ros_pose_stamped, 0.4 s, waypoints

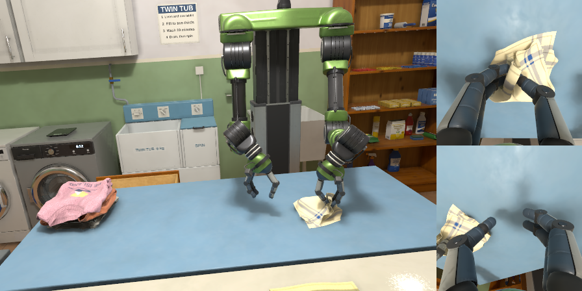R 489 -209 942, 1 10 -100, -59 -80 -8, 45, tips 0 -31 145, 12 31 146, -12 30 147. L 540 18 914, 0 4 -100, -19 -98 -4, 0, tips 0 9 146, 12 -7 147, -12 -8 148. Base. Camera 1482 -430 1458, -95 7 -31, 9 99 -6
right_pose: {position: {x: 0.4892, y: -0.2093, z: 0.9424}, orientation: {x: -0.949, y: 0.311, z: 0.013, w: 0.047}}
right_gripper: {position: 0.0448}
right_thumb: {thumb_x: 0.0000, thumb_y: -0.0315, thumb_z: 0.1453}
right_index: {index_x: 0.0115, index_y: 0.0306, index_z: 0.1464}
right_middle: {middle_x: -0.0115, middle_y: 0.0304, middle_z: 0.1465}
left_pose: {position: {x: 0.5403, y: 0.0176, z: 0.9136}, orientation: {x: -0.995, y: 0.097, z: 0.003, w: 0.019}}
left_gripper: {position: 0.0000}
left_thumb: {thumb_x: 0.0000, thumb_y: 0.0092, thumb_z: 0.1464}
left_index: {index_x: 0.0115, index_y: -0.0067, index_z: 0.1471}
left_middle: {middle_x: -0.0115, middle_y: -0.0080, middle_z: 0.1478}
base: {forward: 0.0000, left: 0.0000, turn_left: 0.000}

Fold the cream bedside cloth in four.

right_pose: {position: {x: 0.4891, y: -0.2093, z: 0.9424}, orientation: {x: -0.949, y: 0.311, z: 0.013, w: 0.047}}
right_thumb: {thumb_x: 0.0000, thumb_y: -0.0322, thumb_z: 0.1451}
right_index: {index_x: 0.0115, index_y: 0.0316, index_z: 0.1462}
right_middle: {middle_x: -0.0115, middle_y: 0.0308, middle_z: 0.1461}
left_pose: {position: {x: 0.5307, y: 0.0177, z: 0.9324}, orientation: {x: -0.995, y: 0.095, z: 0.003, w: 0.017}}
left_thumb: {thumb_x: 0.0000, thumb_y: -0.0209, thumb_z: 0.1277}
left_index: {index_x: 0.0115, index_y: 0.0159, index_z: 0.1347}
left_middle: {middle_x: -0.0115, middle_y: 0.0168, middle_z: 0.1349}
base: {forward: 0.0000, left: 0.0001, turn_left: 0.000}
